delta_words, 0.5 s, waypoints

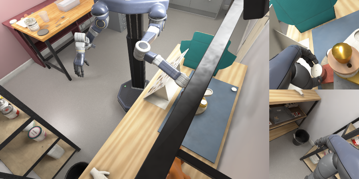R -426 821 805, 0 100 0, -22 0 -98, 96, tips 15 -12 123, 21 106 124, 4 106 125, -13 107 122, -28 104 102. L 314 884 633, 15 98 -10, -32 -4 -95, 32, tips 15 -23 125, 24 -70 125, 6 -69 125, -10 -43 56, -22 -41 51. Base. Camera 1021, -5 80 59, 100 6 0

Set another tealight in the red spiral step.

R right 0 tipaway 0 L left 3 down 7 near 2 ccw 1 close 15t500491499i499505499m500504499r499500500l500500500 B500500500
